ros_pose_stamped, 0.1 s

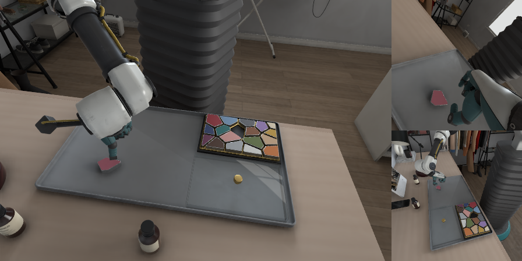R 112 -581 74, 0 -1 -100, -72 70 0, 28, tips 16 17 107, 16 77 108, 6 44 74, -10 40 66, -21 39 59. Base. Camera 487 -838 544, -34 63 -70, 86 52 5
pose: {position: {x: 0.1122, y: -0.5813, z: 0.0736}, orientation: {x: 0.390, y: -0.921, z: 0.002, w: 0.003}}
gripper: {position: 0.0283}
thumb: {thumb_x: 0.0155, thumb_y: 0.0172, thumb_z: 0.1066}
index: {index_x: 0.0159, index_y: 0.0772, index_z: 0.1080}
middle: {middle_x: 0.0063, middle_y: 0.0437, middle_z: 0.0742}
ring: {ring_x: -0.0098, ring_y: 0.0403, ring_z: 0.0661}
little: {little_x: -0.0212, little_y: 0.0386, little_z: 0.0593}
base: {forward: 0.0000, left: 0.0000, turn_left: 0.000}

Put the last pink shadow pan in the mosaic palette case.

pose: {position: {x: 0.1093, y: -0.5826, z: 0.0731}, orientation: {x: 0.390, y: -0.921, z: 0.002, w: 0.002}}
gripper: {position: 0.0284}
thumb: {thumb_x: 0.0154, thumb_y: 0.0170, thumb_z: 0.1065}
index: {index_x: 0.0158, index_y: 0.0773, index_z: 0.1079}
middle: {middle_x: 0.0063, middle_y: 0.0437, middle_z: 0.0743}
ring: {ring_x: -0.0097, ring_y: 0.0401, ring_z: 0.0665}
little: {little_x: -0.0209, little_y: 0.0386, little_z: 0.0593}
base: {forward: -0.0350, left: -0.0098, turn_left: 0.056}
